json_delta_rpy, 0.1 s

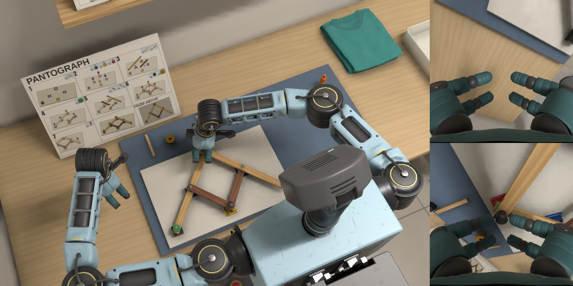R 474 120 887, 6 16 -99, -94 34 0, 20, tips 19 -18 109, 19 19 109, -19 16 109, -19 -16 109. L 415 413 958, 0 0 -100, -91 -41 -1, 24, tips 19 20 109, 19 -20 109, -19 -20 109, -19 20 109. Base. Camera -139 309 2242, 41 -16 -90, -39 -92 -1

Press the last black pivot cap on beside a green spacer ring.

{"right": {"grip": 0.16}, "left": {"position": {"x": 3.1, "y": -4.8, "z": -0.9}, "grip": 0.22}}
